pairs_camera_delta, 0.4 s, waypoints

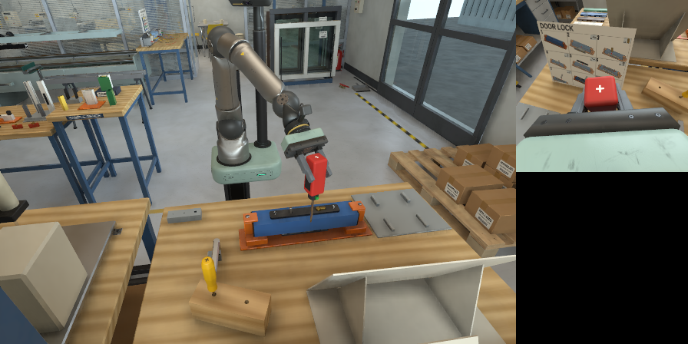R 156 7 745, 35 88 -33, -91 24 -32, 42. Base. Camera 716, -4 -84 -54

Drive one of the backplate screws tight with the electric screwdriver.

position x=+75 y=-44 z=+72 rotation rx=-0.3 ry=-13.0 rz=-8.4 grip=-40
